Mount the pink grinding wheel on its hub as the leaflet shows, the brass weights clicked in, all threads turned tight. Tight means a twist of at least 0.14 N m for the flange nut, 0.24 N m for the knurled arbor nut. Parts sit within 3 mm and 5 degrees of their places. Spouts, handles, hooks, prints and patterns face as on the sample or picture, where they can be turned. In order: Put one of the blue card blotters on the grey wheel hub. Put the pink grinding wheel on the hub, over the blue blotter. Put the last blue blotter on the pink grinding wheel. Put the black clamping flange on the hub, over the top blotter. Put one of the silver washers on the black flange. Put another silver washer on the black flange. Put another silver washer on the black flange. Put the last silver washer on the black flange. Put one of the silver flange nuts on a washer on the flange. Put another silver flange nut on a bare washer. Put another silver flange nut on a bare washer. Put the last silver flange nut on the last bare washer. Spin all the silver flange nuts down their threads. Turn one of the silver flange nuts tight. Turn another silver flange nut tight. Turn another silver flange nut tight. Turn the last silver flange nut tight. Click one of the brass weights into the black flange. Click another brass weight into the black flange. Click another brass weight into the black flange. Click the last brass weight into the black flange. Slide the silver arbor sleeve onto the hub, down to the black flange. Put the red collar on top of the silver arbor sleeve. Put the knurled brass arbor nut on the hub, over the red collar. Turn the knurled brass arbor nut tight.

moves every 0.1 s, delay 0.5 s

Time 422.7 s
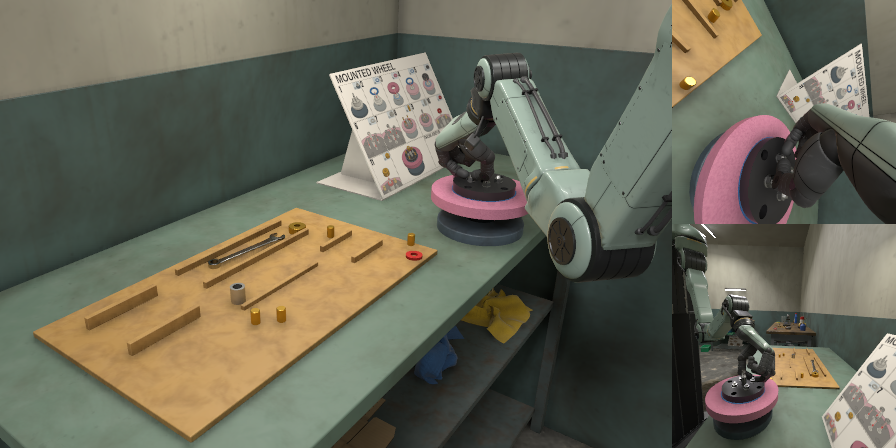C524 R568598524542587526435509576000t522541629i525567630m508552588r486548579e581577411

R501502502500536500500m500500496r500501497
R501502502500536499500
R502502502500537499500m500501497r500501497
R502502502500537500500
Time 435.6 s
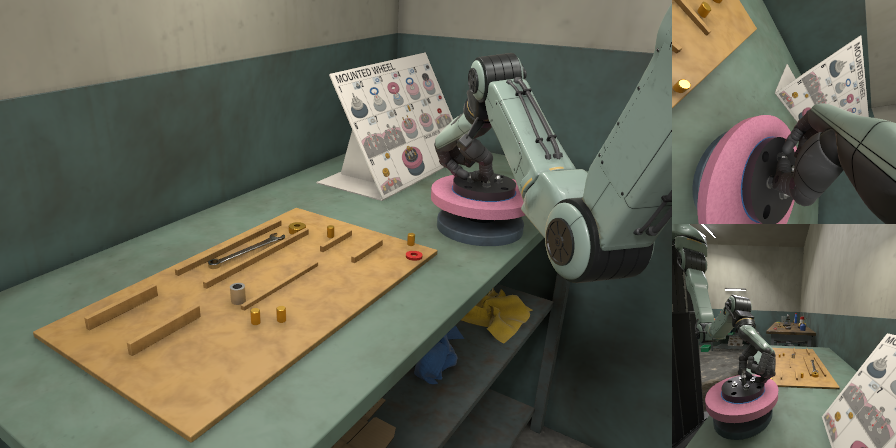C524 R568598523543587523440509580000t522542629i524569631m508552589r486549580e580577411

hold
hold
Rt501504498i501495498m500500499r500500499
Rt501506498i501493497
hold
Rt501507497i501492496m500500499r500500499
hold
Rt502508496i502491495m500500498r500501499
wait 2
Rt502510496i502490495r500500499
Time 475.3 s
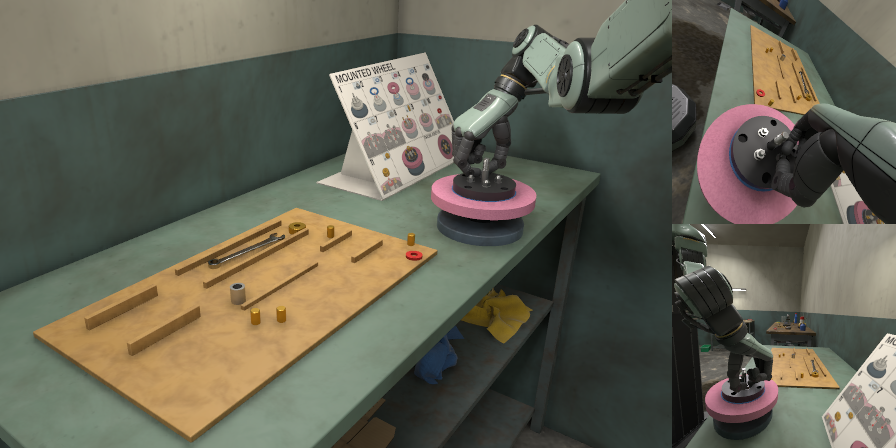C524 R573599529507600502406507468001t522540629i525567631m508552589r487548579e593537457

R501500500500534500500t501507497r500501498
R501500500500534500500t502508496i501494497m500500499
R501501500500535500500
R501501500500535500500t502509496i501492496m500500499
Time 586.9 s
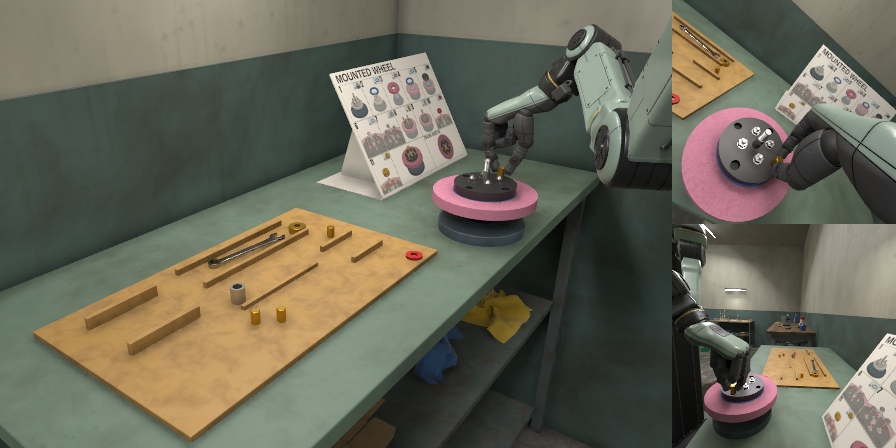C524 R584593529498600501421497562001t520541648i522569649m508554576r486551567e599555431

R499502500
R499501500
R498502500
R498501501
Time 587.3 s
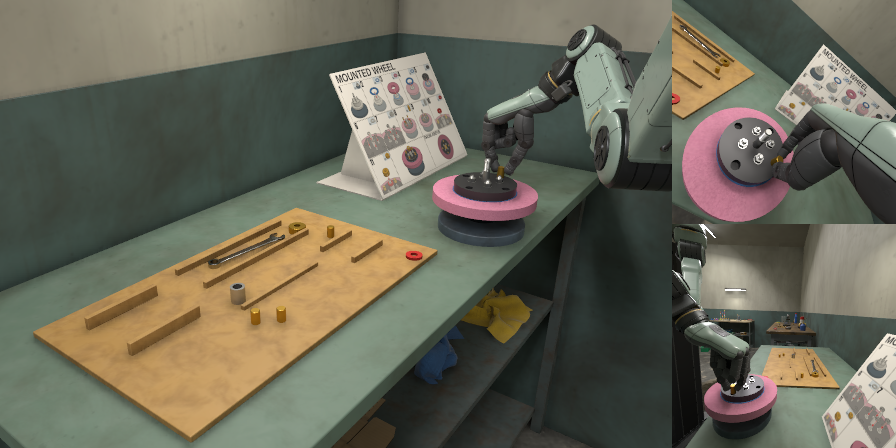C524 R584593529498600501421497562001t520542648i522569649m508554576r486551567e599555431

R499500502
hold
R500500501
R501500501
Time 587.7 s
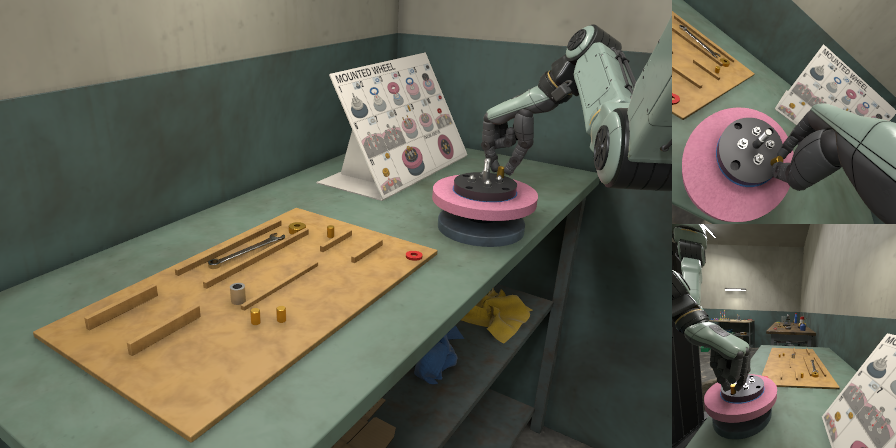C524 R584593529498600501421497562001t520542648i522569649m508554576r486551567e599555431

R501501501
R501502501
R500503500
R500503500
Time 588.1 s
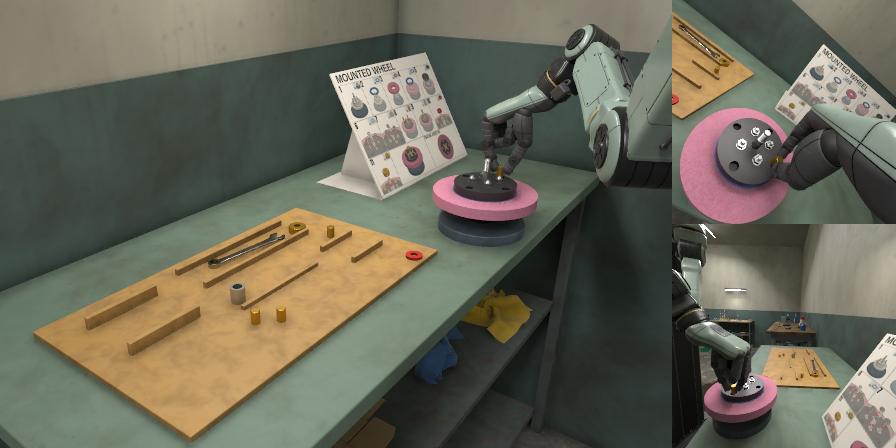C524 R583593529498600501421498562001t520542648i522569649m508554576r486551567e599555431

R500504500
hold
R499504500
R499504500
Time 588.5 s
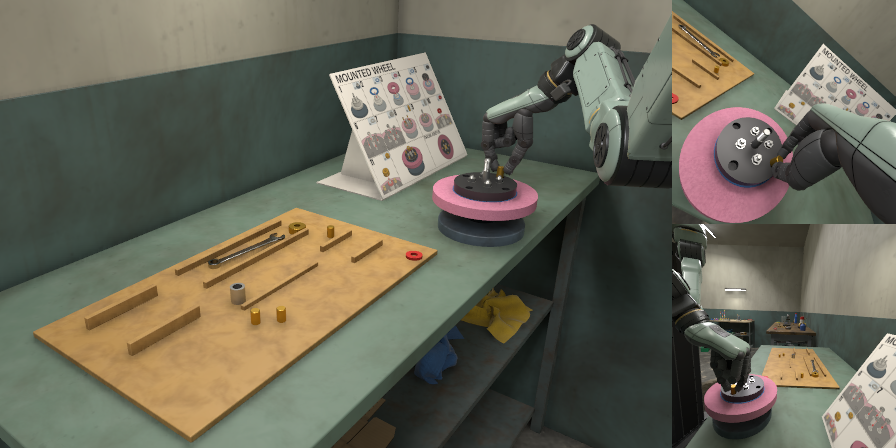C524 R584593530498600501421498561001t521542648i522569649m508554576r486551567e599555432

R499505500
hold
R500504499
R500504499499500500500
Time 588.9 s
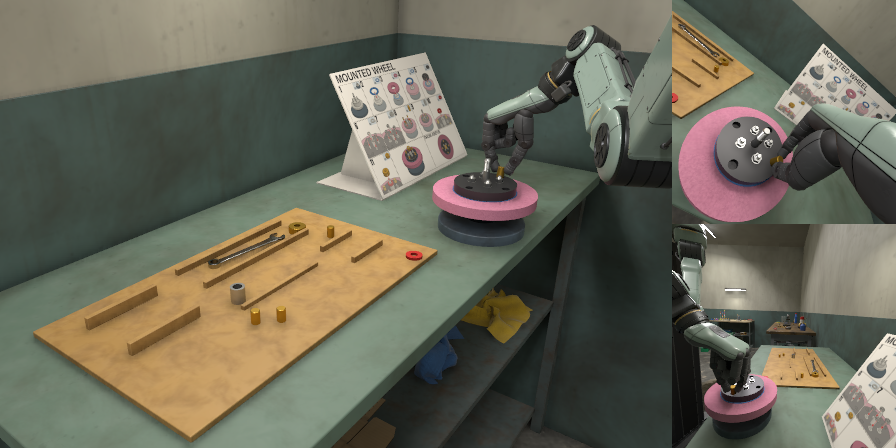C524 R584593530498600501421497561001t521542648i522569649m508554576r486551567e599555432

hold
R499504499499500500500
hold
R499504499499500501500
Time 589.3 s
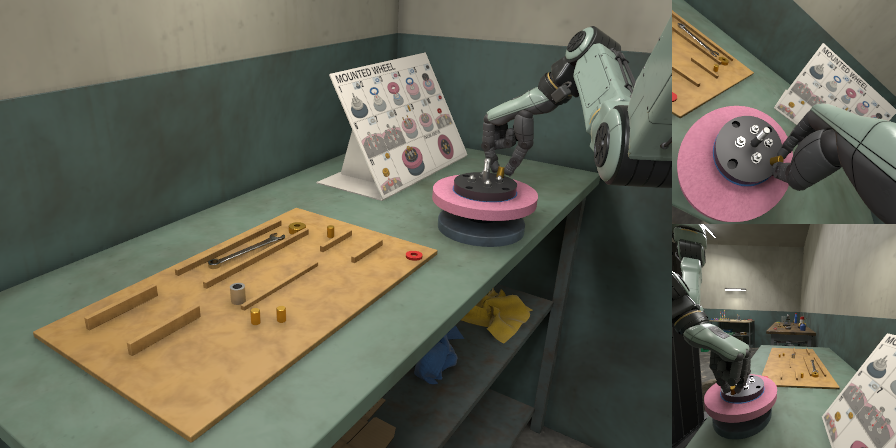C524 R584594530498600501421497562001t520542648i522568649m508554576r486551567e599555432

R500505499
R499504499499500500500
R498502499
R499501499
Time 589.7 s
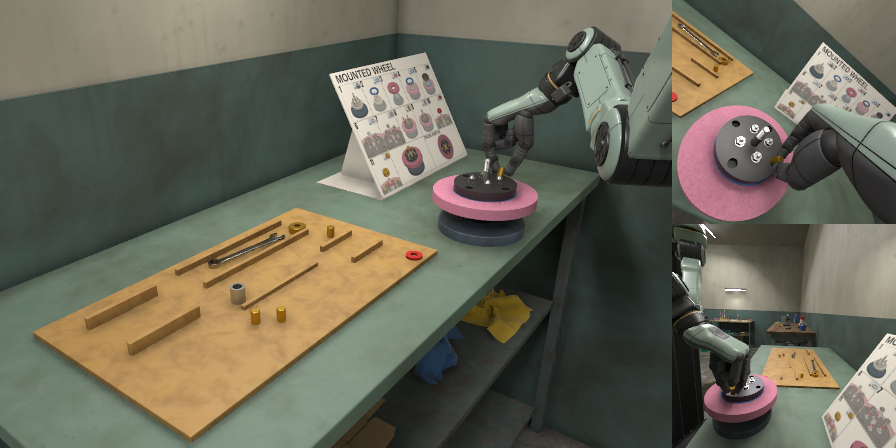C524 R584594530498600501421498562001t520542648i522568649m508554576r486551567e599554432

R500503499
hold
R499504499
R499504499
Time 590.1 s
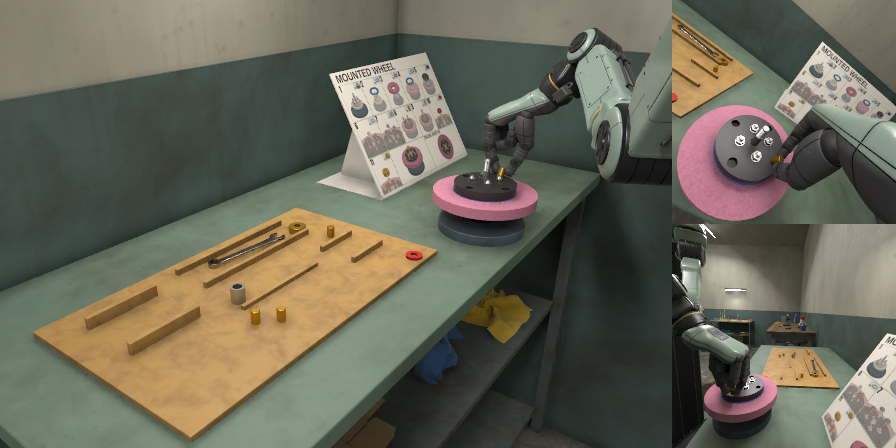C524 R584594530497600500421497562001t520542648i522569649m508554576r486551567e599554432

hold
R499502498
hold
R500503499
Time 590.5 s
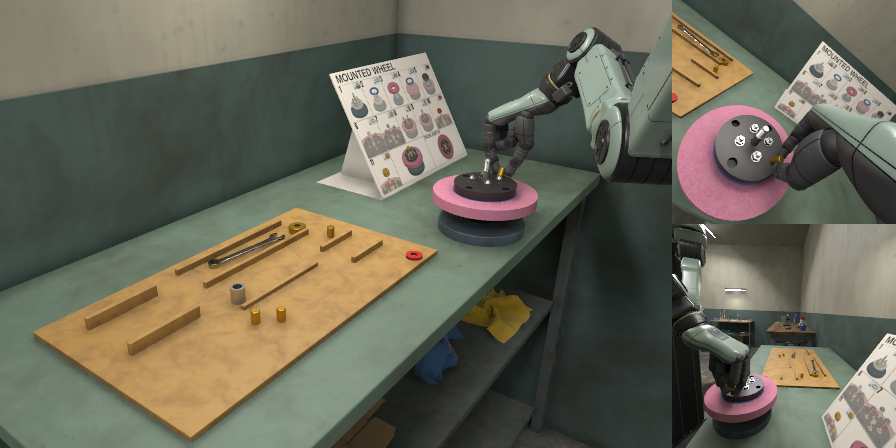C524 R584594530497600500421498562001t520542648i522569649m508554576r486551567e599554433

hold
R500504499
hold
R500505499499500500500
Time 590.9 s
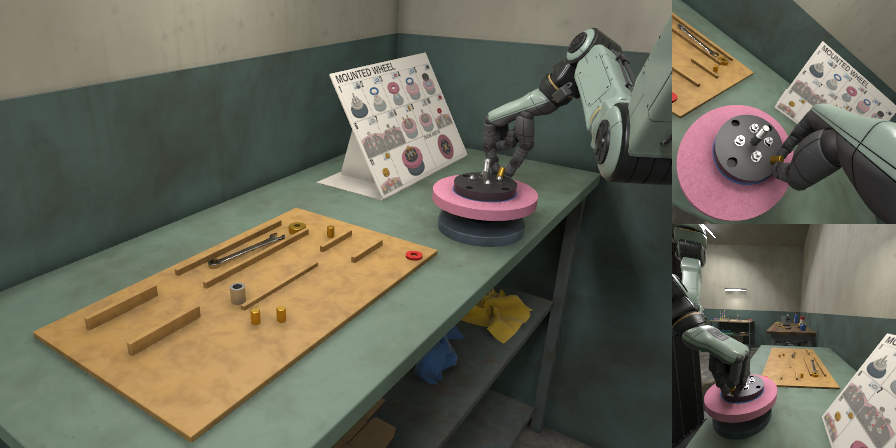C524 R584594530497600500421498562001t520542648i522569649m508554576r486551567e599554432

hold
R500500500500500500500
hold
hold
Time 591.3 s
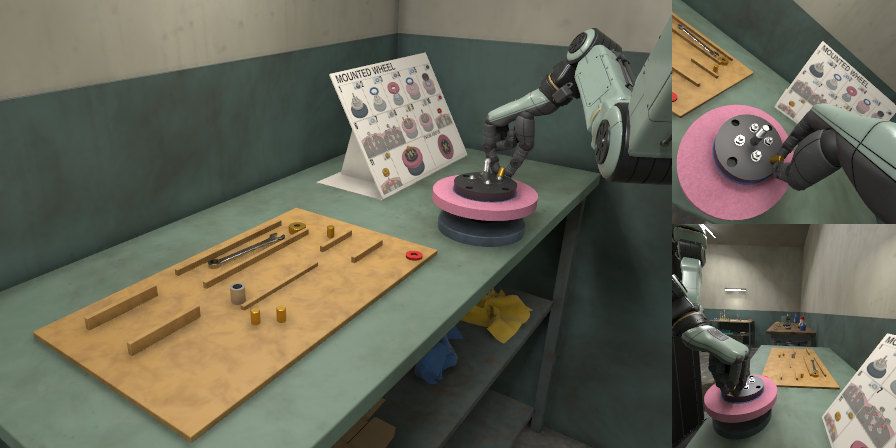C524 R585595530497600500421498562000t520542648i522569649m508554576r486551567e599554433

hold
hold
hold
Rt501510497i502491497
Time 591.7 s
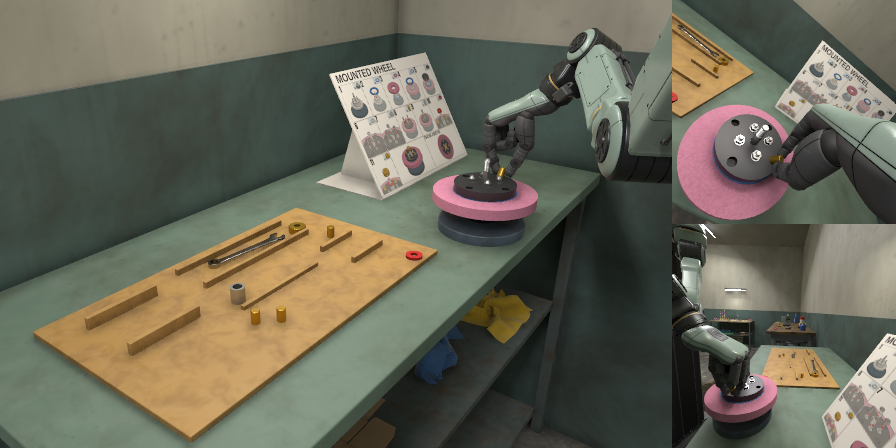C524 R585594530497600499421498562000t521542648i522569649m508554576r486551567e599554433

Rt500509498i501492498
R499501500t500508498i501493498
R498501499t500507498i500494498
R498501498t501506498i501494498
R498501498
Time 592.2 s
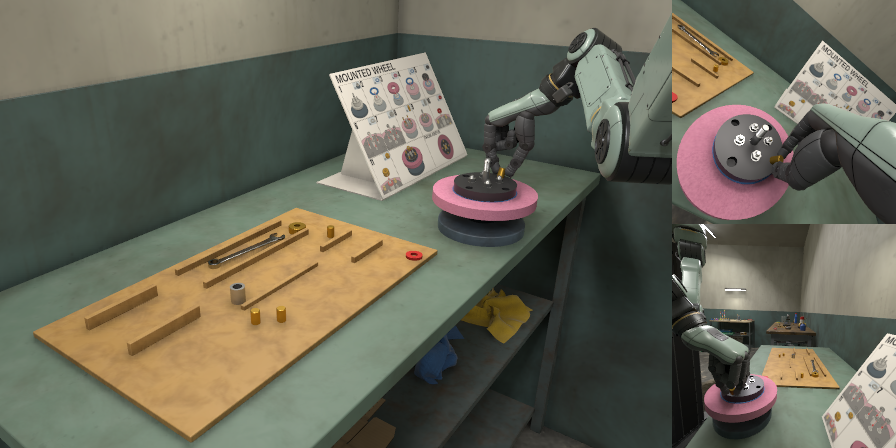C524 R585595530497600500421498562000t521542648i522569649m508554576r486551567e599554433

R498501497t502505499
R498501497i501495499
Rm500500501r500500501
hold
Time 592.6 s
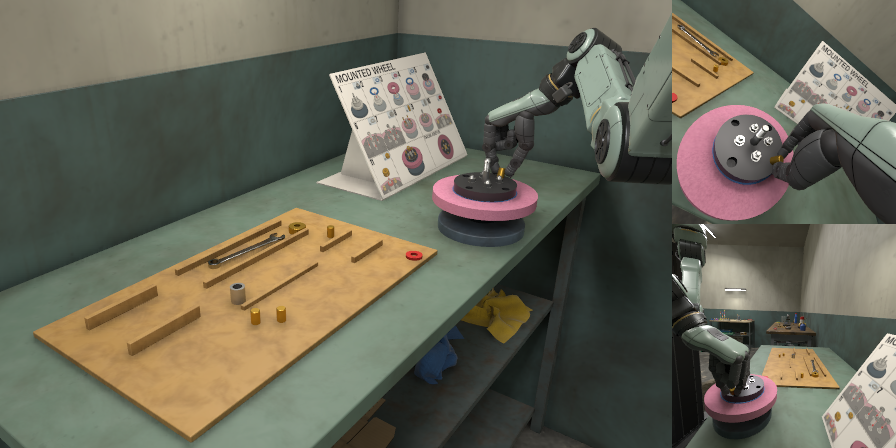C524 R585594530497600500421498562001t520542648i522569650m508554576r486551567e599554433

hold
hold
hold
hold
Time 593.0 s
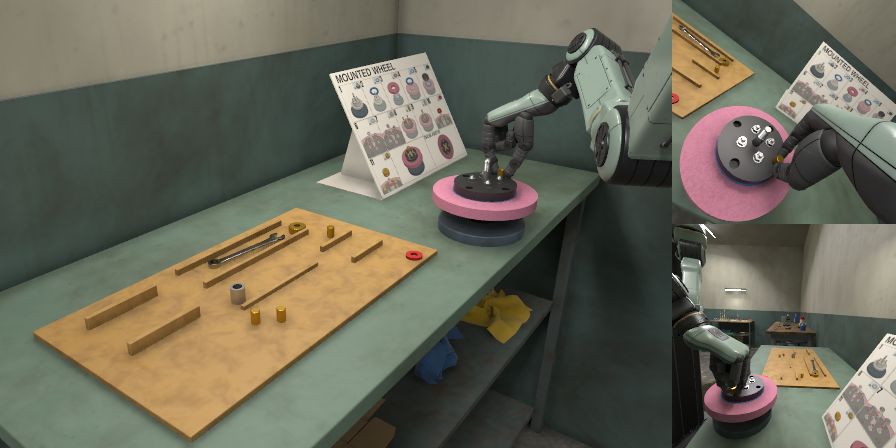C524 R584594529497600500421498562001t519542648i522570650m508554576r486551567e599555432

Rt501503499i500497499
Rt500501500i500499500
Rt500499500i500501500
hold
Rt500499500i500501500
Rt500498500i500502500
Rt500496500i499504500
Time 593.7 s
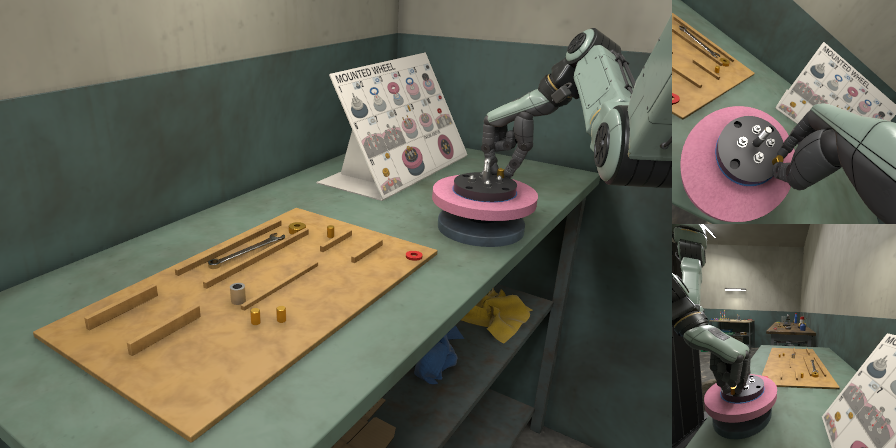C524 R584594529497600500421498562001t519542648i522570650m508554577r486551568e599555432

hold
Rt501496500i500504500
Ri500503500
R500499500
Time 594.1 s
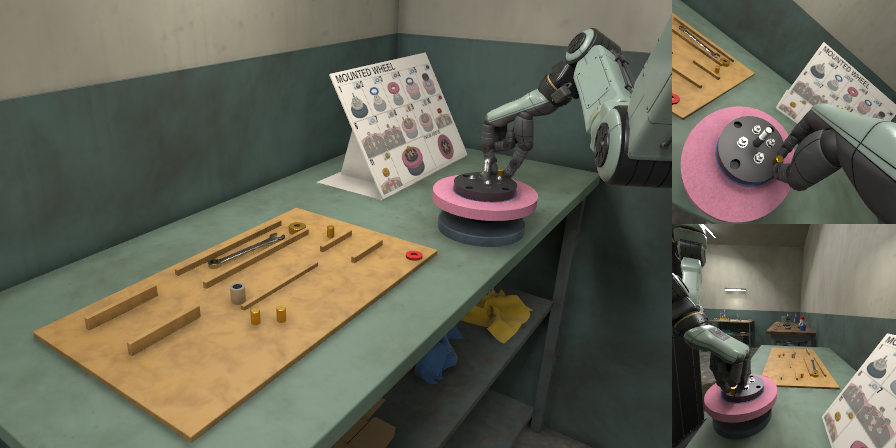C524 R584594529497600500421498562002t519541648i522571650m508554577r486551568e599555432

R500494500t500496501i499502500m500499503r500499503
R500489500t500499501i500499500m500498513r500497511
R499487499502500499500t500504500i500495499m500499510r500498509
R499489498t500502500i500499500m500500508r500499508
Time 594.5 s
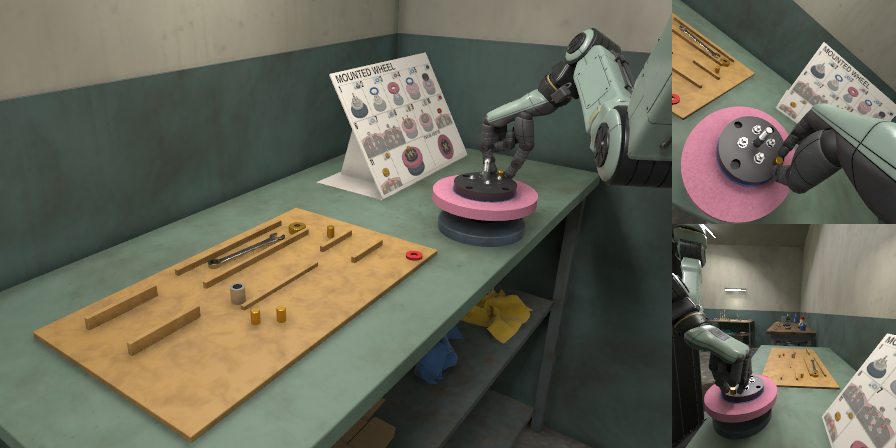C524 R584595529497600499421498562007t519538648i521574650m508554577r486551568e599555432

R499494498501500499500r500500503
hold
hold
hold
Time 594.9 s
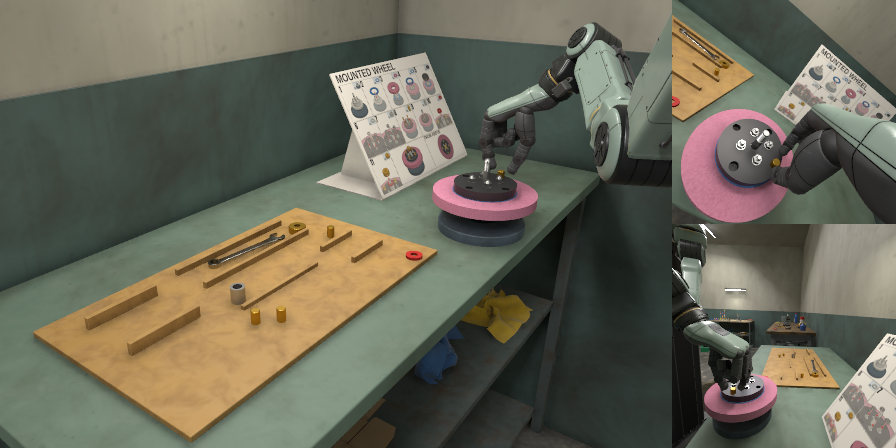C524 R584591529497600500421498562009t520535649i521576650m508552585r486549575e599554432

Rt500502500i500498500
R500500500t500504500i501496500
hold
Rt499504500i500496500
Rt500504500i500496500
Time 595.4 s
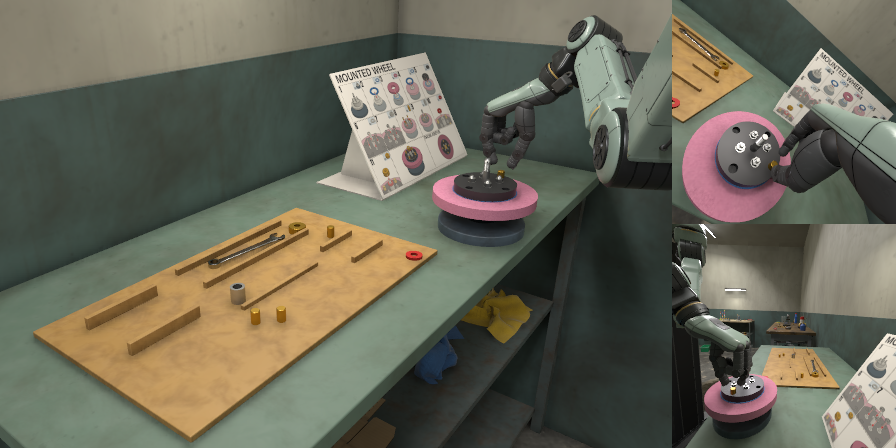C524 R583589529498600502421498562007t520537648i521575650m508552589r486548580e598555431

Rt500504500i500496500
Rt500504500i500495500
Rt500504500i501495500
Rt500504500i501495500
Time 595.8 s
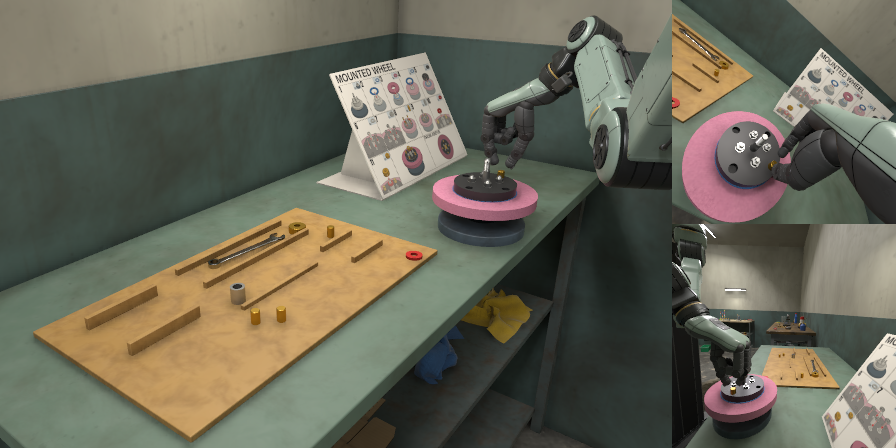C524 R583589529498600502421498562002t520540648i522572650m508552589r486548580e599555431

Rt500504500
R500501500t500501500
R500505500t500507497i501491497m500500499r500500499
R500508500t502516494i503482493m500500496r500500496
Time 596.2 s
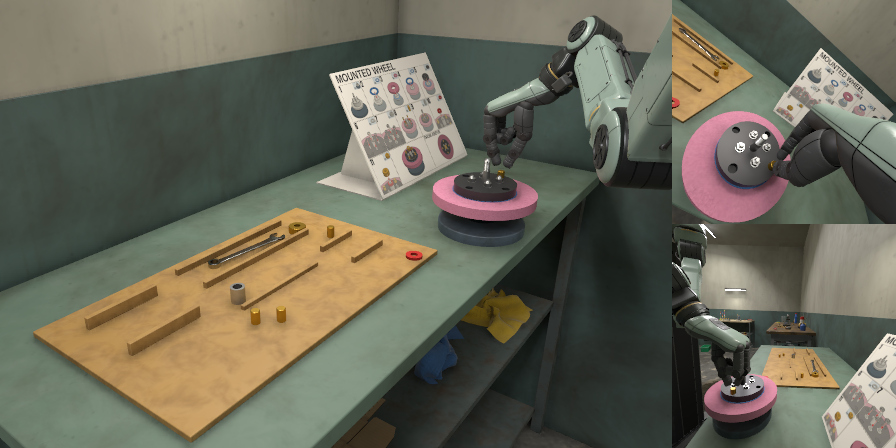C524 R583589529498600502421498562000t520544649i522567650m508552589r486548580e599555431

R500509500t501515495i502484494
R500509500t501507498i501493498m500500496r500500496
R500510499t501509497i501491497m500500496r500500497
R500513499t502518493i503482492m500500496r500500497
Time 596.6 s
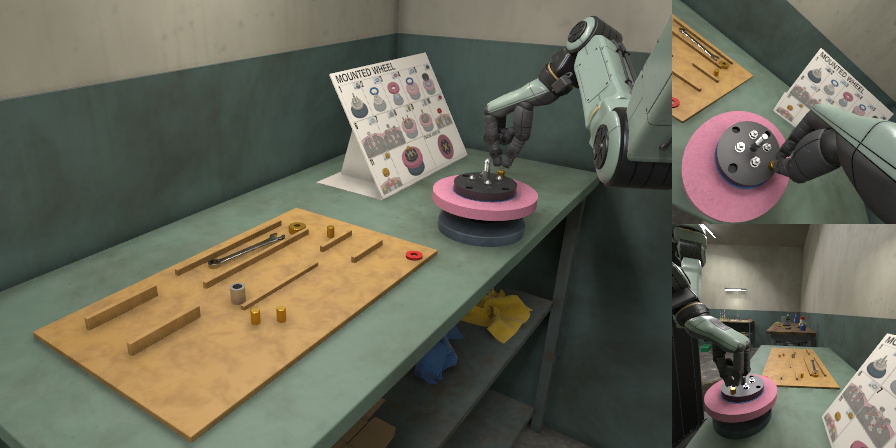C524 R583590529498600502421498562000t520547649i522564651m508552589r486548580e599555431

R500515500t504525490i505475489m500500496r500501497
R501517500m500500496r500501497
Rm500500496r500501497
Rt503525490r500501497
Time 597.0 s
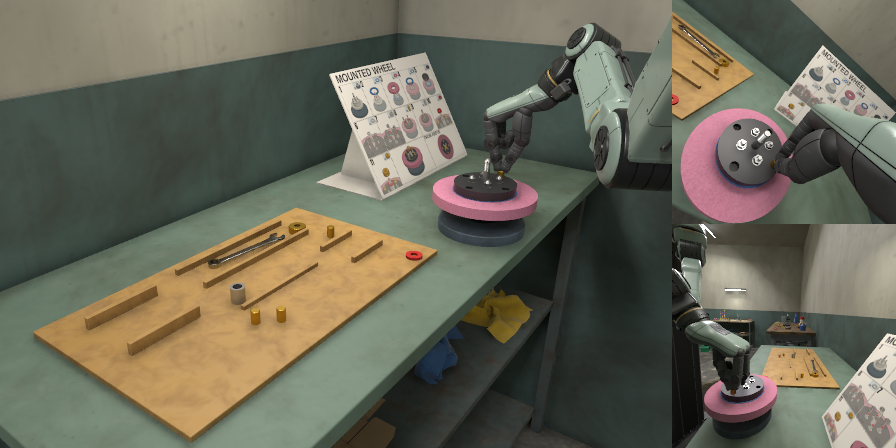C524 R583592529498600502421497562000t519548648i522562650m508552585r486549576e598555431

Rm500501498r500501497
Ri504477490r500501498
R500515499t503524491m500501499r500501499
R500509500t503520493i503482492
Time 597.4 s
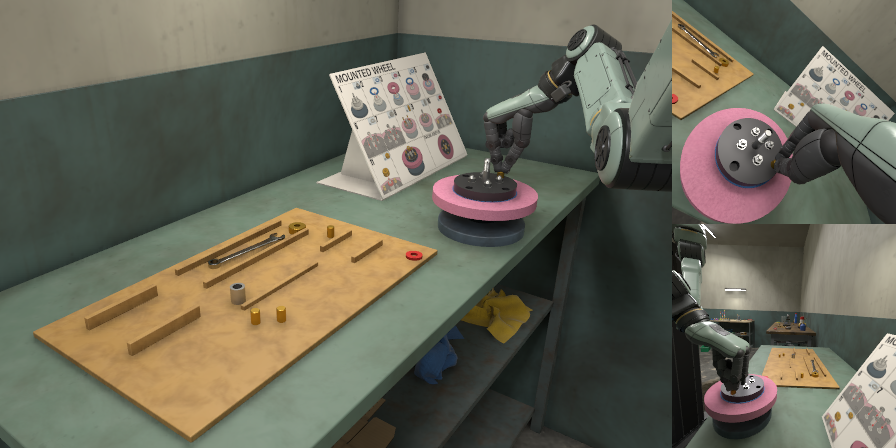C524 R583593529498600503421496562000t519548648i523560650m508553579r486550571e598555431

R500502500t502511497i501492497m500500502r500500501
R500496499t501514496i500489496m500499503r500499503
R499492499t503527489i501476488m500500502r500500502
R500492499t503527489i503474488m500500499r500500499
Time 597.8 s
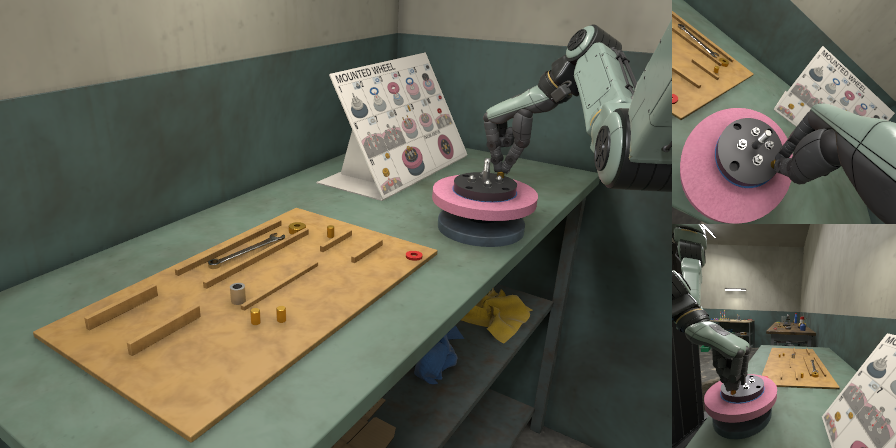C524 R583593529498600503421496562000t519548648i523560650m508553577r486551568e598555431

Rt503518494i503482493m500500499r500500499
Rt504524490i504476489m500500499r500500499
Rt504521492i502479491
Rt502514495i499485494
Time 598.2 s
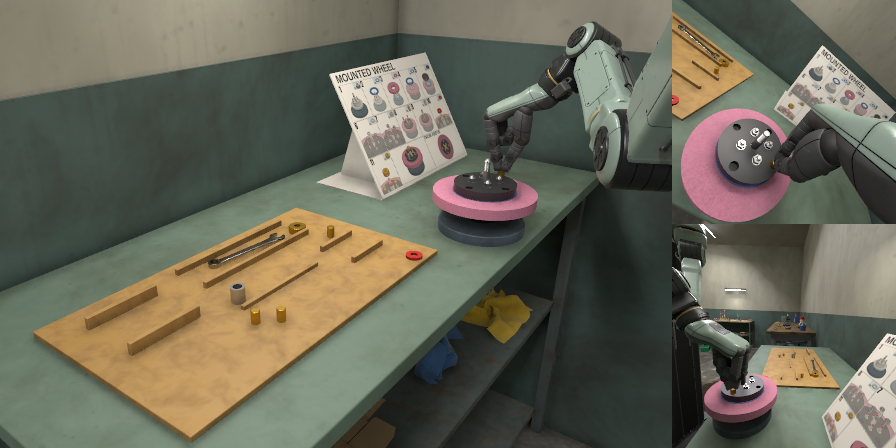C524 R584592529498600502421498562000t519549649i524562650m508553578r486551569e598555431

Rt504518493i502481492m500500501r500500501
Rt504515494i503484494m500500499r500501499
Rt502509496i501490496m500501497r500501497
Rt502504498i500496498
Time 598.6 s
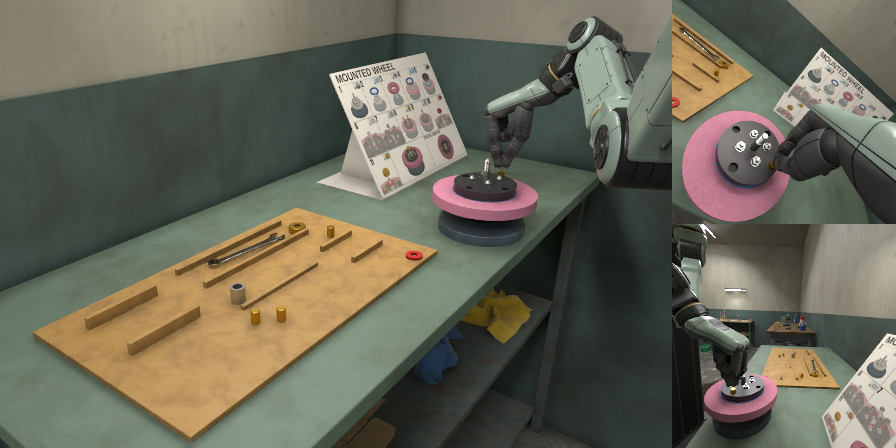C524 R584590529498600502421498562000t519551648i526562651m508553578r486551569e599555431

Rt501502499i499498499m500500499r500500499
Rt501502499i500498499m500499502r500499502
R499494499t501497500i500502501m500499505r500498505
R497487498t501489500i499511501m500498508r500499506
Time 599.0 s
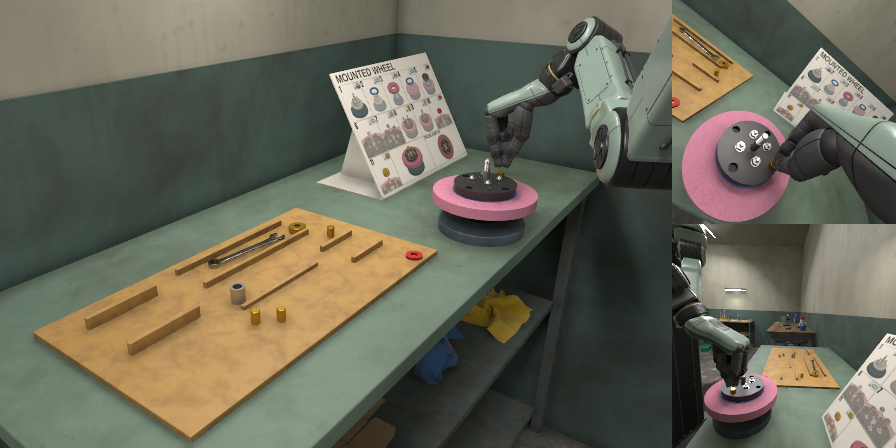C524 R584590529498600502421498562000t518550648i524562650m508553577r486551569e599555431

R490480491t501483500i498517500m500499511r500499506
R481476482t501485500i498515499m500499509r500499507
R471484473m500501506r500499506
R463496466i499503500r500499505
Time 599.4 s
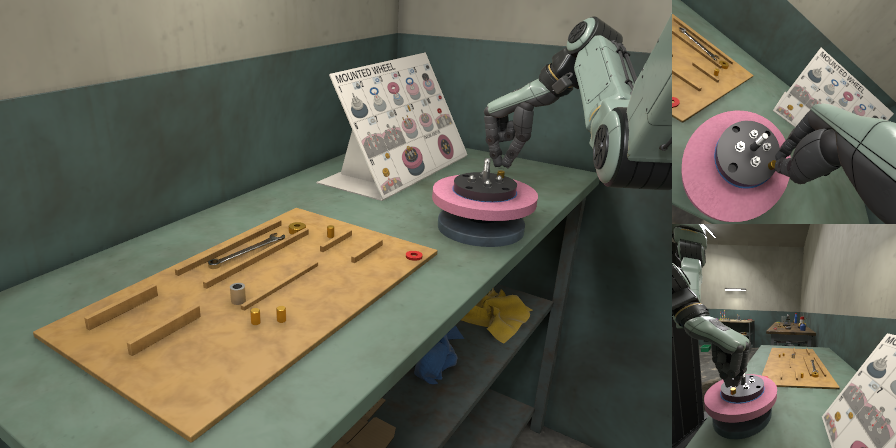C524 R584589529498600502421498562000t518549648i523563650m508553576r486551568e599555431

R460505464t500500501i499501500
R461509464499499500500
R461512464
R461512464500499501500
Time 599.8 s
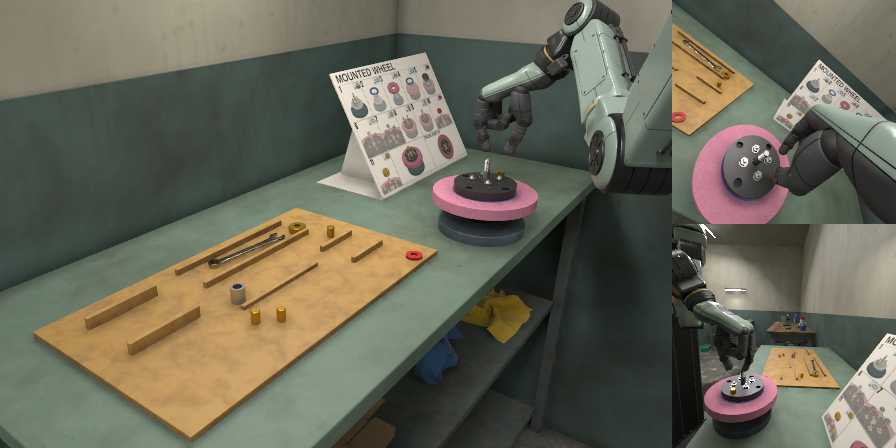C524 R578580523498600502421497562013t519533648i521579650m508552588r486549576e597556430

R461511464500499501500
R461511464
R461512464
R462512465499499500500
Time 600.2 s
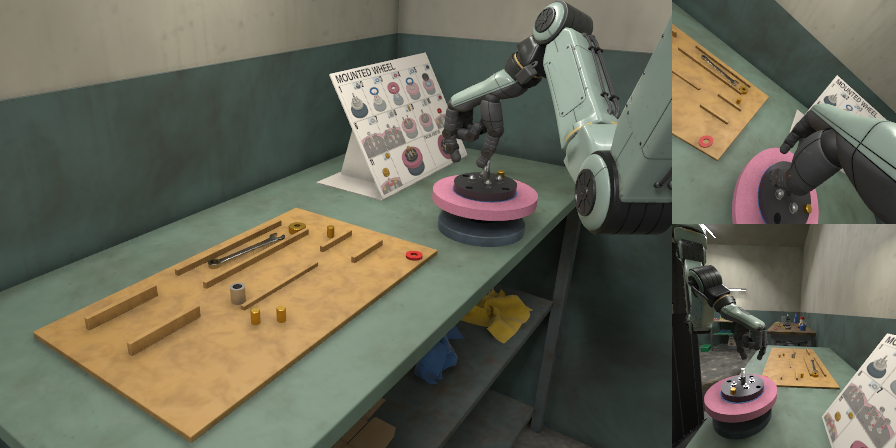C524 R560583507499600502421498561016t519532649i521581650m508553590r486548580e589564417

R462512465
R461511465500499501500t500501500
R461511464
R461511464
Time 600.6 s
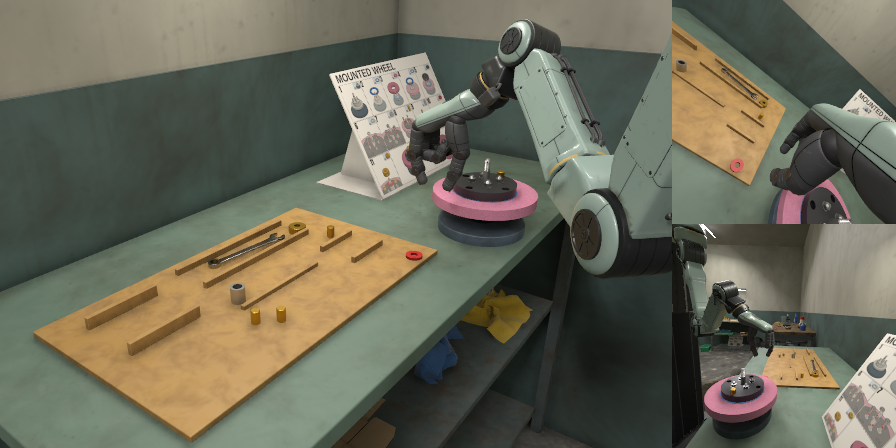C524 R543588491498600502421497561016t519532649i521581650m508553590r486548580e584571402

R461511464
R462512464500499501500
R462512464
R461511464
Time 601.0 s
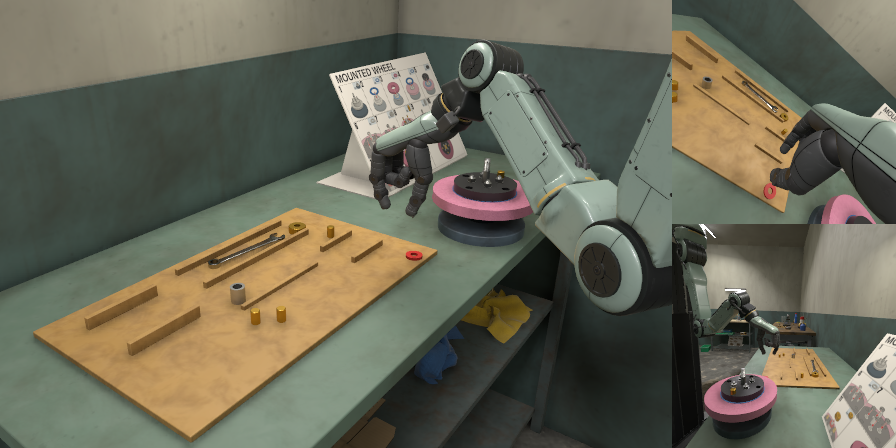C524 R525593475499600502420498560015t519532649i521581650m508553590r486548580e582574390

R461511465
R462512465499499501500
R465513467
R469514471
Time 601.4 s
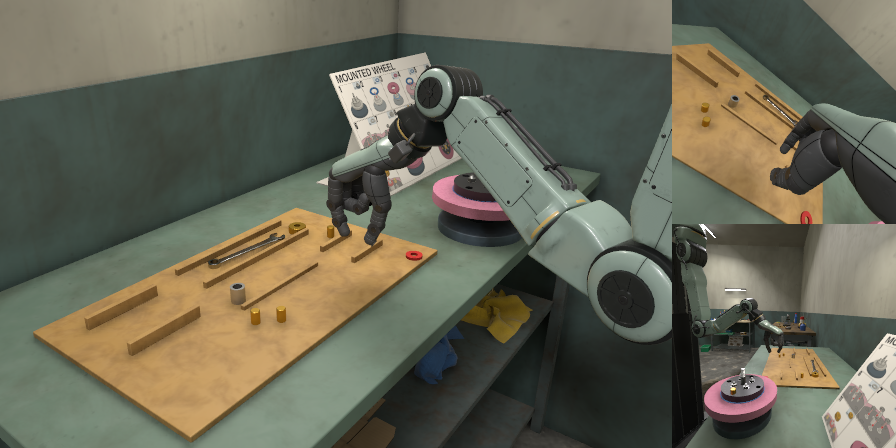C524 R508598459499600502420498560015t519533649i521581650m508553590r486548580e582575380

R478512480
R488510489
R495506496
hold
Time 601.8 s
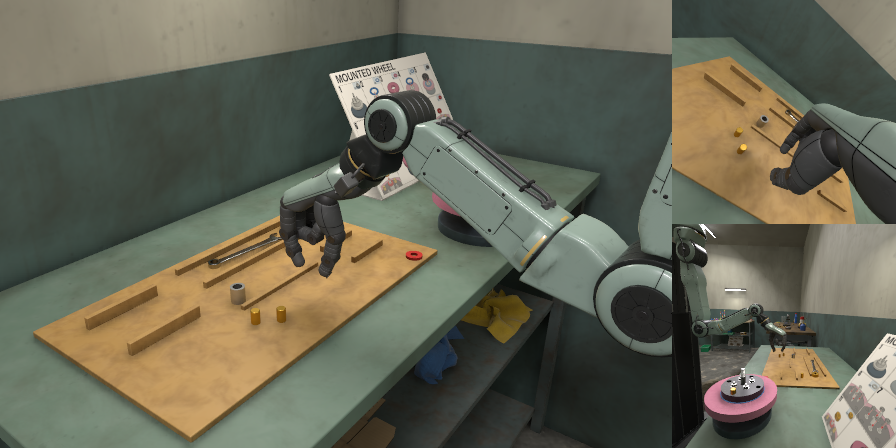C524 R491603443498600502419498559015t519533649i521581650m508553590r486548580e581576376

hold
hold
hold
hold
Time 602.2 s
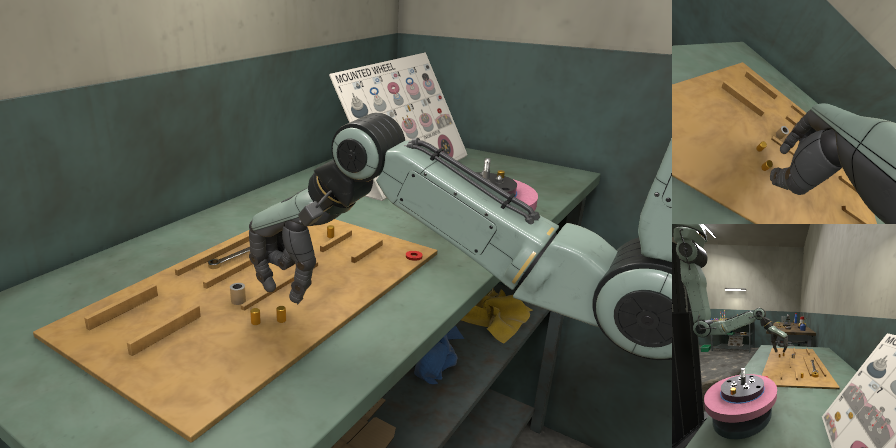C524 R482608435498600502419498559015t519533649i521581650m508553590r486548580e580575375

hold
R500503498
R499506496500499499500
R498510496
R498512498
R500511499
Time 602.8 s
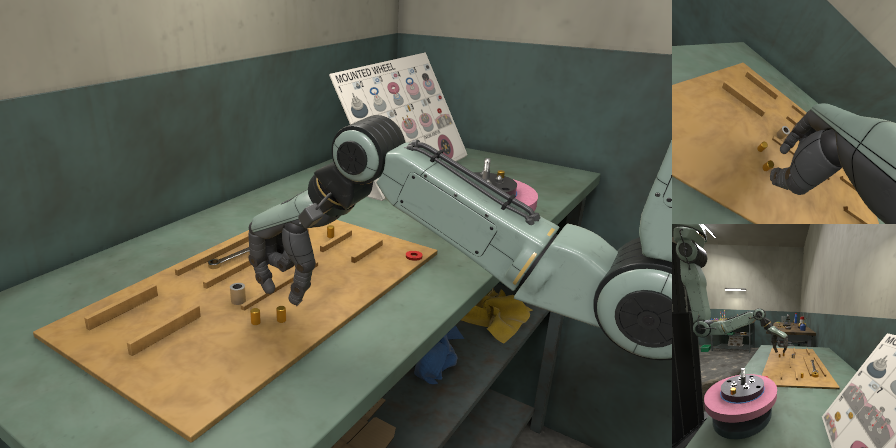C524 R482609435498600501419497559015t519533649i521581650m508553590r486548580e580575375

R500506500
hold
R500501500
hold
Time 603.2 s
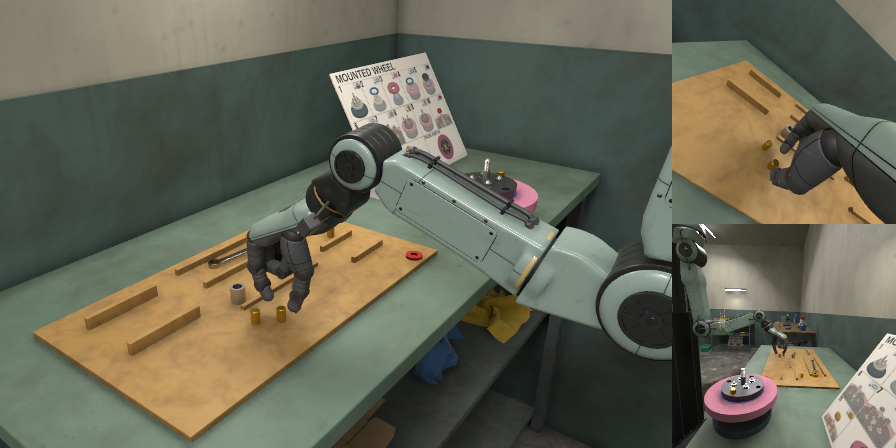C524 R482612434499600501419498558015t519533649i521581650m508553590r486548580e581576375

hold
Rt500502500i500498500
Rt500505500i500495500
Rt500505500
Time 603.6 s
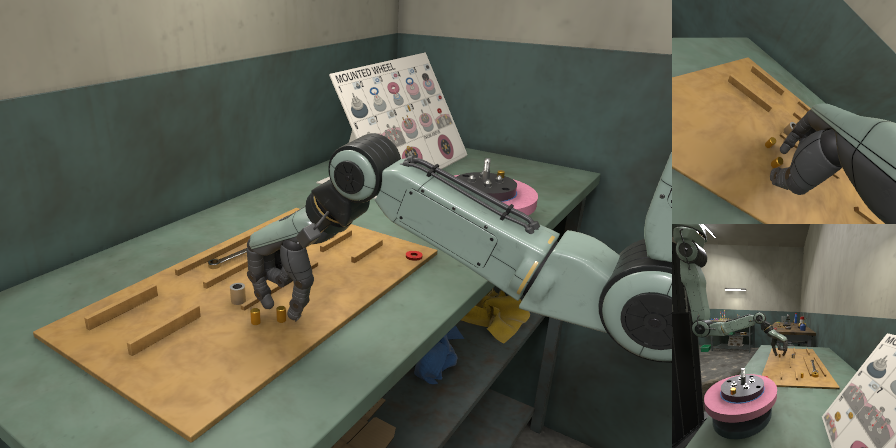C524 R482614434498600501419498558015t519533649i521581650m508553590r486548580e581576375

Rt500505500i500495500
Rt500505500i501495500
Rt500505500i501495500
Rt500505500i501495500
Rt500505500i500495500
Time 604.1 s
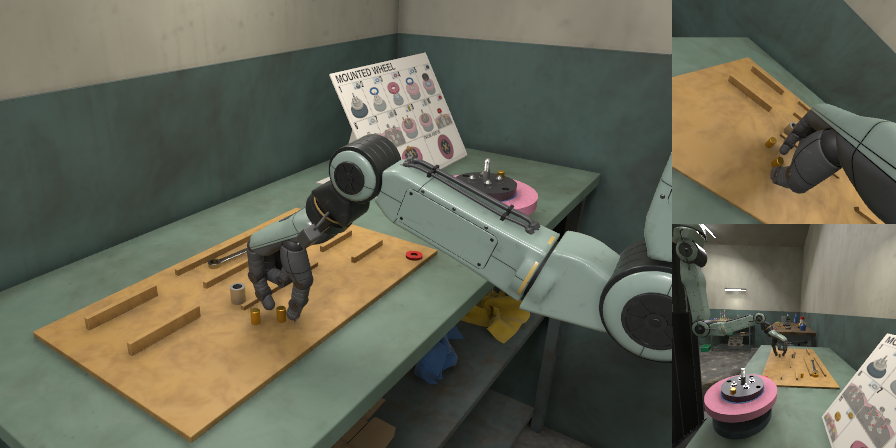C524 R482614434498600501419498558012t519535649i521579651m508553590r486548580e581576375

Rt500503499i500497499
Rt501508497i501492497m500500497r500500498
R500500500t501513495i502487495m500499496r500500496
Rt501514495i502486495
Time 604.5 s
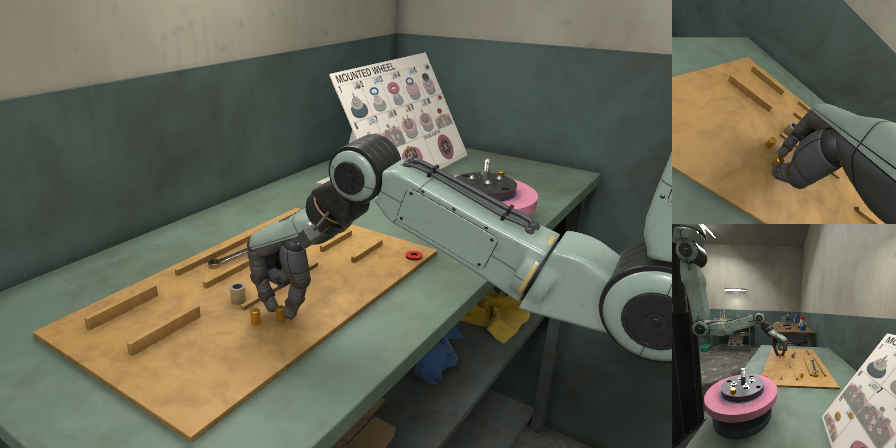C524 R482614434498600501419498558003t520541649i521573651m508553590r486548580e581576375

Ri502486495m500500496r500500496
Rt502514496m500500496r500500497
Rm500500496r500500497
Rm500500496r500501497
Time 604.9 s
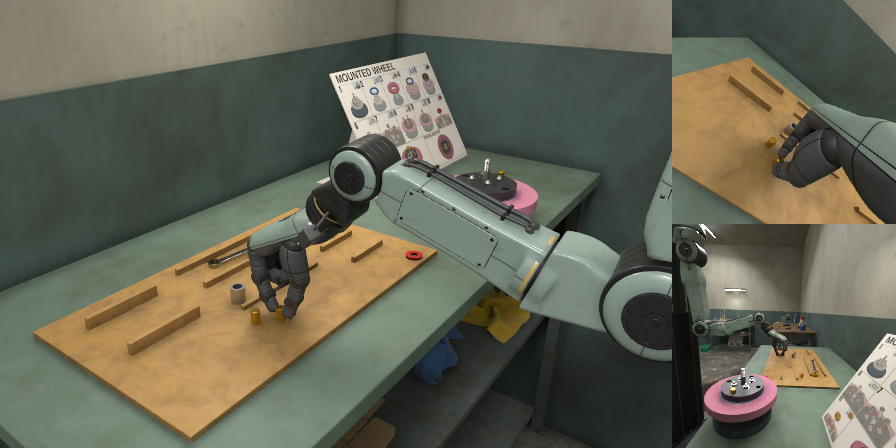C524 R482614434498600501419498558000t519542649i521571650m508553588r486549579e581576375

hold
R500499500m500500496r500501497
R501494500
R504487502500502500500m500501497r500501497
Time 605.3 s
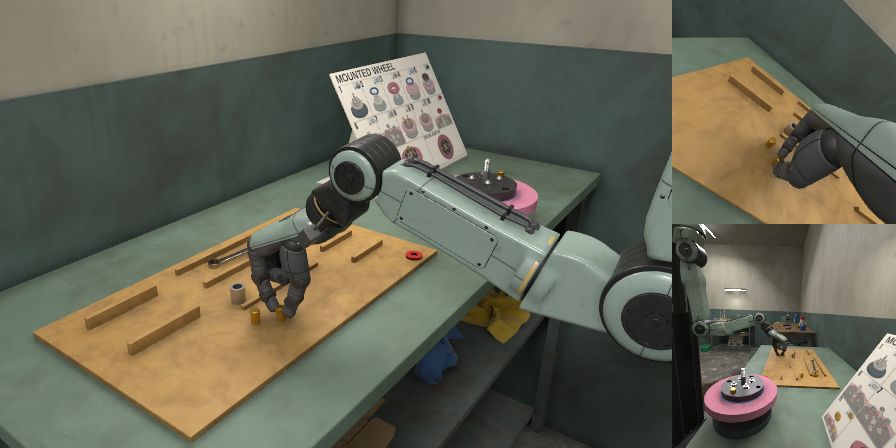C524 R482614434498600501419498558000t519543648i521570650m508552583r486549574e581576375

R512480509500506500500
R521476516500509500500
R529479523500513500500m500501499r500501499
R535483528500516500500
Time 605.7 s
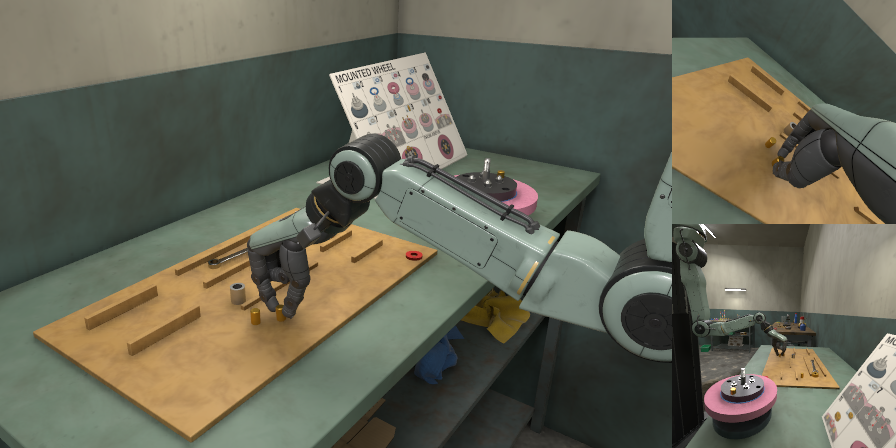C524 R482614434498600501419498558000t519543649i521570650m508553579r486550571e581576375

R538488529500518499500
R538492529500518499500
R538494530501517499500
R538494530501517499500
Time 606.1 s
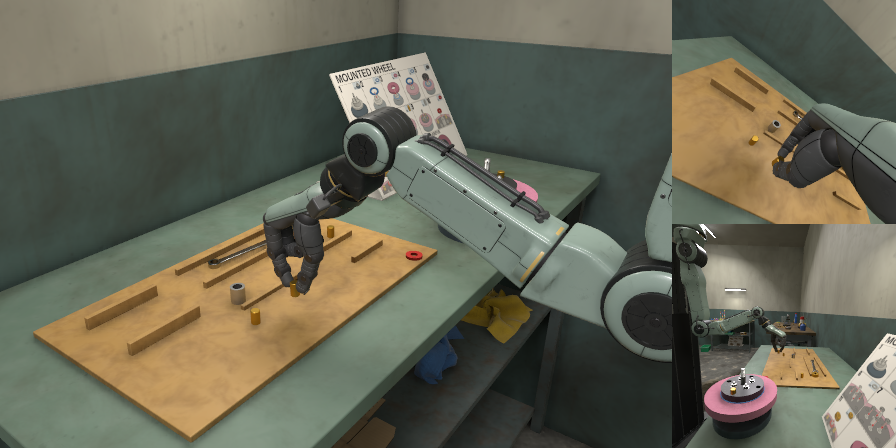C524 R489605439498600502425497566000t519543649i521570650m509554577r486551568e582576375

R538493530500518499500
R539494530500518499500
R538494530500518499500
R538493529500518499500
